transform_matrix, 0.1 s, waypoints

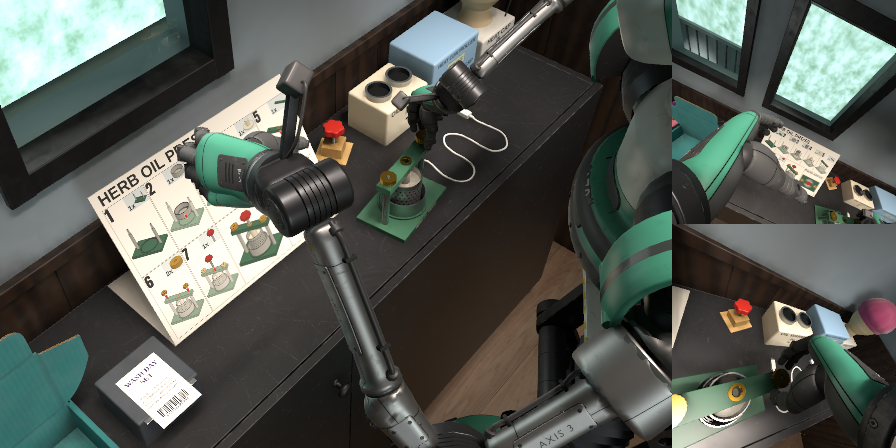R 320 -436 141, 0 0 -100, 45 -89 0, 39, tips 15 19 124, 23 73 125, 6 74 125, -10 41 58, -22 41 53. L 494 65 545, 1 -84 -55, -100 -5 6, 96, tips 15 12 123, 21 -106 124, 4 -106 125, -13 -107 122, -28 -104 102. Base. Camera 275 698 1150, 12 -65 -75, -98 -19 0
right matrix: 0.894 0.447 -0.002 0.320 0.447 -0.894 0.002 -0.436 -0.001 -0.003 -1.000 0.141; gripper: 0.039; thumb: 0.015 0.019 0.124; index: 0.023 0.073 0.125; middle: 0.006 0.074 0.125; ring: -0.010 0.041 0.058; little: -0.022 0.041 0.053
left matrix: 0.077 -0.997 0.009 0.494 -0.546 -0.049 -0.837 0.065 0.835 0.059 -0.548 0.545; gripper: 0.096; thumb: 0.015 0.012 0.123; index: 0.021 -0.106 0.124; middle: 0.004 -0.106 0.125; ring: -0.013 -0.107 0.122; little: -0.028 -0.104 0.102
base: 0.000 0.000 0.000

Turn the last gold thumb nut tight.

right matrix: 0.367 0.930 0.003 0.319 0.930 -0.367 0.004 -0.435 0.005 0.001 -1.000 0.142; gripper: 0.040; thumb: 0.015 0.018 0.124; index: 0.023 0.074 0.125; ring: -0.010 0.040 0.062; little: -0.021 0.039 0.058
left matrix: 0.077 -0.997 0.010 0.494 -0.547 -0.050 -0.836 0.065 0.834 0.059 -0.549 0.544
base: 0.000 0.000 -0.001
